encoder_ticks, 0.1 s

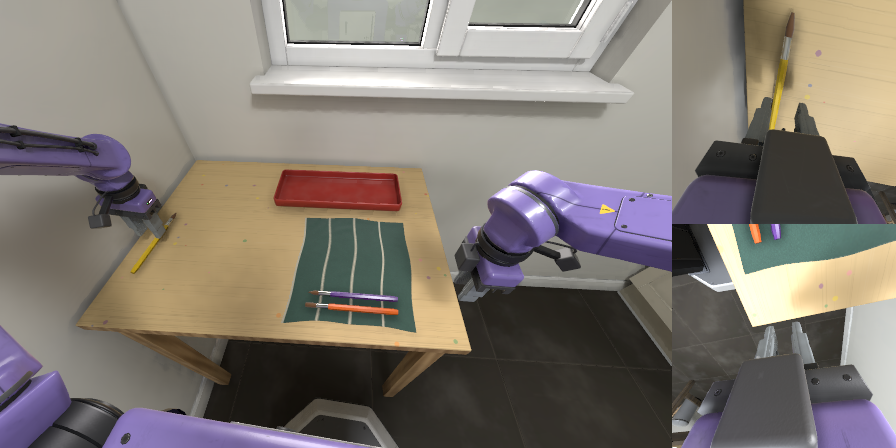R joints 153 50 38 130 96 85 120, 378 -202 105, 0 0 -100, 100 4 0, 24. L joints 154 30 -20 94 -12 -60 4, 464 523 57, -1 10 -100, 4 -99 -10, 36. Torso joints 622. Base. Camera 128 11 535, 66 9 -75, 13 -99 0
3792,2620,2479,3526,3136,3017,3413,24,3805,2392,1826,3114,1912,1367,2093,36,622,0,0,2048

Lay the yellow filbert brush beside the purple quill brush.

3792,2620,2478,3526,3136,3017,3413,24,3801,2391,1824,3112,1910,1370,2094,36,622,0,0,2048
